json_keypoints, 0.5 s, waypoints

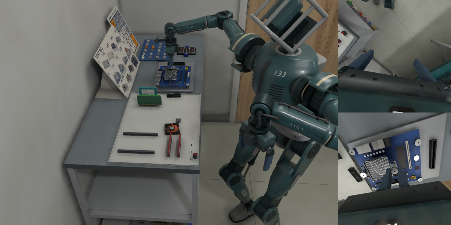R 195 -675 961, 0 0 -100, -60 -80 0, 18. L 413 262 1115, 0 0 -100, 0 100 0, 110. Base. Camera 1015 811 1916, -37 -70 -62, -87 50 -4
{"right": {"points": [195.3, -674.7, 1080.6, 206.7, -659.6, 960.6, 184.0, -690.2, 960.6]}, "left": {"points": [413.0, 262.4, 1234.7, 413.0, 327.4, 1114.7, 413.0, 197.4, 1114.7]}, "base": [0.0, 0.0, 0.000]}

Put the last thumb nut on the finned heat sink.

{"right": {"points": [196.1, -674.4, 1073.7, 202.0, -666.5, 953.7, 190.0, -682.7, 953.7]}, "left": {"points": [413.0, 262.4, 1234.6, 413.1, 327.4, 1114.6, 413.0, 197.4, 1114.7]}, "base": [0.4, 0.3, 0.000]}
